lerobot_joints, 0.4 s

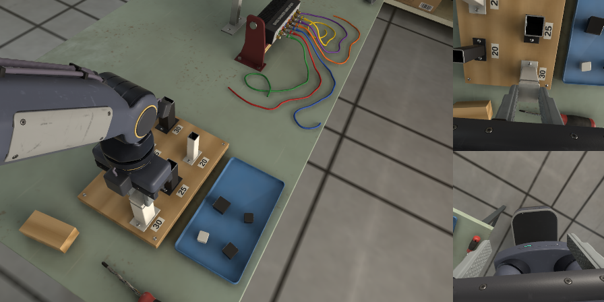R joints -36 30 20 69 -21 100 55, 375 40 360, 0 0 -100, 0 -100 0, 110. L joints 39 -4 -25 116 -14 51 -2, 169 508 121, 0 0 -100, 83 -56 0, 29. Torso joints 468. Camera 241 248 626, 15 56 -81, 99 -9 12
{"right_j1.pos": -35.8, "right_j2.pos": 29.6, "right_j3.pos": 20.4, "right_j4.pos": 68.5, "right_j5.pos": -21.5, "right_j6.pos": 100.1, "right_j7.pos": 54.5, "right_grip.pos": 100, "left_j1.pos": 39.4, "left_j2.pos": -4.4, "left_j3.pos": -25.0, "left_j4.pos": 115.7, "left_j5.pos": -13.6, "left_j6.pos": 50.5, "left_j7.pos": -1.6, "left_grip.pos": 26, "t1.pos": 468.5}

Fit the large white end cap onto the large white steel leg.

{"right_j1.pos": -35.8, "right_j2.pos": 29.6, "right_j3.pos": 20.4, "right_j4.pos": 68.4, "right_j5.pos": -21.5, "right_j6.pos": 100.1, "right_j7.pos": 54.5, "right_grip.pos": 100, "left_j1.pos": 39.6, "left_j2.pos": -3.5, "left_j3.pos": -25.3, "left_j4.pos": 116.1, "left_j5.pos": -13.2, "left_j6.pos": 49.2, "left_j7.pos": -2.0, "left_grip.pos": 0, "t1.pos": 468.2}
